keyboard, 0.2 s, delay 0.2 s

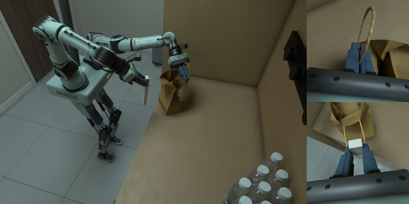R -45 580 761, 63 73 27, 29 11 -95, 22. L 162 615 831, 35 54 -76, -92 3 -39, 6. Camera 801, 0 68 73, 100 0 0

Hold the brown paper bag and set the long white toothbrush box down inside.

R> d11 r13 w3 x5 L> a3 r2 s2 x6
